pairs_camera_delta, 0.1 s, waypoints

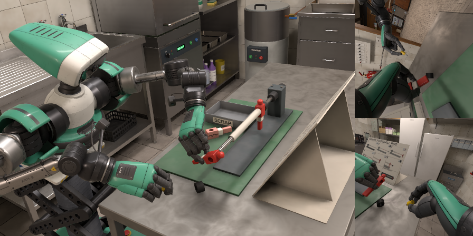R -34 167 843, 53 54 66, 82 -12 -56, 7, tips 15 35 124, 24 57 125, 6 57 125, -10 43 56, -22 42 51. L 72 107 974, 49 86 12, 58 -42 70, 8, tips 15 -30 124, 15 -61 125, 7 -45 63, -10 -43 56, -22 -42 51. Base. Camera 647, -10 -88 -46

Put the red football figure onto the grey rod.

R: position x=+0 y=+0 z=+0 rotation rx=+0.0 ry=-0.1 rz=+0.2 grip=-7 thumb thumb_x=+1 thumb_y=+13 thumb_z=-4 index index_x=-1 index_y=-7 index_z=-2 middle middle_x=-1 middle_y=-7 middle_z=-3 ring ring_x=+0 ring_y=+0 ring_z=+0 little little_x=+1 little_y=-1 little_z=+1 | L: position x=+11 y=-9 z=+12 rotation rx=+0.0 ry=-0.5 rz=-0.1 grip=-8 thumb thumb_x=+2 thumb_y=-18 thumb_z=-6 index index_x=+3 index_y=+17 index_z=-7 middle middle_x=+0 middle_y=+0 middle_z=+0 ring ring_x=+0 ring_y=+0 ring_z=+0 little little_x=+1 little_y=+1 little_z=+0 | base forward=+0 left=-1 turn_left=+0.0
